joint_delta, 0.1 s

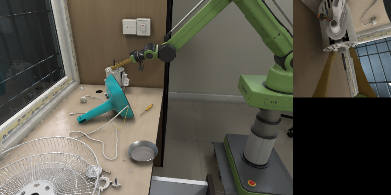R joints 89 46 136 -21 28 25, 26 -1010 176, -15 -88 -44, 98 -17 1, 50. Torso joints 197. Camera 1252 -644 606, -88 -12 -46, -13 99 0

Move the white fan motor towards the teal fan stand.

R500501500500500500500
